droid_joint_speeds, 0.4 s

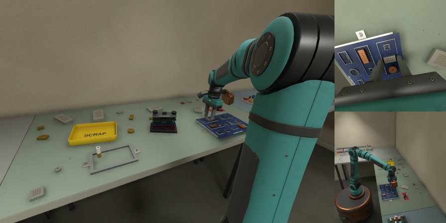R joints 47 6 105 0 69 56, 502 -465 43, 0 0 -100, 98 -21 0, 38. Base. Camera 80 245 436, 67 -60 -44, -64 -77 8

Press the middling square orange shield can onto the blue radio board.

[-0.14, 0.25, -0.36, 0.00, 0.12, 0.25, 0.65, 0.000, 0.000, 0.000]
